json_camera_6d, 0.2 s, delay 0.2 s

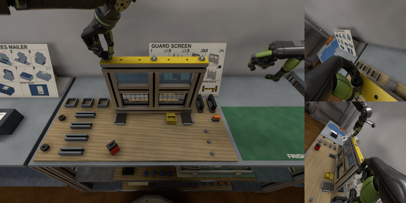R 338 -86 451, -32 53 79, -88 -47 -5, 25, tips 16 19 106, 17 75 108, 6 44 74, -10 40 66, -22 39 59. L -173 -174 513, 0 66 75, 89 35 -31, 25, tips 15 -27 124, 24 -66 125, 6 -67 125, -10 -43 56, -22 -41 51. Base. Head 0 49. Camera 626, 0 -66 -75
{"right": {"position": [0.338, -0.086, 0.451], "rotation": [-0.346, 0.707, -0.616, -0.881, -0.471, -0.046], "gripper": 0.025, "thumb": [0.016, 0.019, 0.106], "index": [0.017, 0.075, 0.108], "middle": [0.006, 0.044, 0.074], "ring": [-0.010, 0.040, 0.066], "little": [-0.022, 0.039, 0.059]}, "left": {"position": [-0.173, -0.174, 0.513], "rotation": [0.462, -0.665, 0.586, 0.887, 0.347, -0.306], "gripper": 0.025, "thumb": [0.015, -0.027, 0.124], "index": [0.024, -0.066, 0.125], "middle": [0.006, -0.067, 0.125], "ring": [-0.010, -0.043, 0.056], "little": [-0.022, -0.041, 0.051]}, "base": [0.000, 0.000, 0.000], "head": [0.000, 0.849]}

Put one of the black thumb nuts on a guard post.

{"right": {"position": [0.338, -0.087, 0.451], "rotation": [-0.346, 0.707, -0.616, -0.881, -0.470, -0.045], "gripper": 0.025, "thumb": [0.016, 0.019, 0.107], "index": [0.017, 0.075, 0.108], "middle": [0.006, 0.044, 0.073], "ring": [-0.010, 0.040, 0.065], "little": [-0.021, 0.039, 0.059]}, "left": {"position": [-0.174, -0.174, 0.515], "rotation": [0.981, -0.150, 0.125, 0.195, 0.733, -0.652], "gripper": 0.010, "thumb": [0.016, -0.038, 0.122], "index": [0.023, -0.061, 0.124], "middle": [0.006, -0.063, 0.124], "ring": [-0.010, -0.043, 0.056], "little": [-0.021, -0.041, 0.051]}, "base": [0.000, 0.000, 0.000], "head": [-0.001, 0.848]}
